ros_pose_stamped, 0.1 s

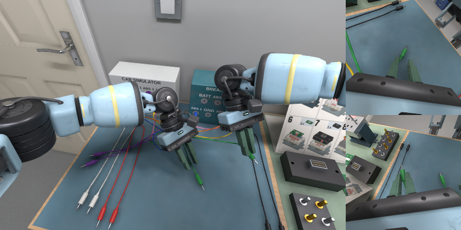R 446 -212 114, -61 -27 -74, -39 92 -1, 11. L 440 -54 51, -53 -41 -74, -60 80 -1, 23. Base. Head 0 46. Camera 193 0 515, 70 0 -72, 0 -100 0
right_pose: {position: {x: 0.4461, y: -0.2120, z: 0.1139}, orientation: {x: 0.185, y: -0.915, z: 0.076, w: 0.350}}
right_gripper: {position: 0.0108}
left_pose: {position: {x: 0.4404, y: -0.0543, z: 0.0514}, orientation: {x: 0.296, y: -0.885, z: 0.118, w: 0.339}}
left_gripper: {position: 0.0232}
base: {forward: 0.0000, left: 0.0000, turn_left: 0.000}
head: {pan: 0.000, tilt: 0.800}

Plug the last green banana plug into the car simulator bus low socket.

right_pose: {position: {x: 0.4460, y: -0.2123, z: 0.1139}, orientation: {x: 0.184, y: -0.915, z: 0.076, w: 0.350}}
right_gripper: {position: 0.0000}
left_pose: {position: {x: 0.4317, y: -0.0618, z: 0.0454}, orientation: {x: 0.261, y: -0.896, z: 0.104, w: 0.344}}
